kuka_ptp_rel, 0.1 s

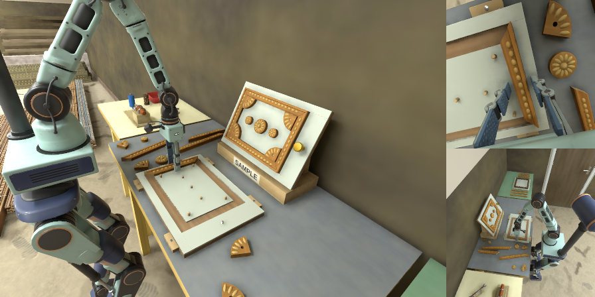R joints 9 28 -2 133 4 18 -15, 371 -65 24, 1 0 -100, -1 100 0, 47. Torso joints 387. Base. Camera 69 -837 558, 50 71 -49, 83 -56 4

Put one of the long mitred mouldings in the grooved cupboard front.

PTP_REL {A1 -0.04, A2 -0.27, A3 -0.04, A4 0.04, A5 -0.03, A6 0.21, A7 0.04}
